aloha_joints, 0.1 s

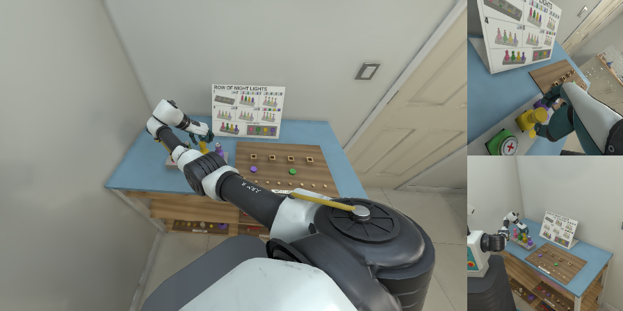R joints 59 -13 34 -42 -106 106, 603 -199 155, 0 1 -100, -19 -98 -1, 42, tips 15 19 124, 23 75 126, 6 76 125, -10 41 65, -22 39 59. Torso joints 440. Base. Head -32 49. Camera 61 -43 680, 56 -34 -76, -52 -85 0
[1.024, -0.233, 0.592, -0.734, -1.845, 1.856, 0.43, 0.015, 0.019, 0.124, 0.023, 0.075, 0.126, 0.006, 0.076, 0.125, -0.010, 0.041, 0.065, -0.022, 0.039, 0.059, 0.440, 0.000, 0.000, 0.000, -0.551, 0.854]

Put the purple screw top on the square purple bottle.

[0.951, -0.246, 0.796, -0.798, -1.848, 1.629, 0.43, 0.015, 0.018, 0.124, 0.023, 0.075, 0.125, 0.006, 0.076, 0.125, -0.010, 0.040, 0.066, -0.022, 0.039, 0.060, 0.440, 0.000, 0.000, 0.000, -0.550, 0.854]
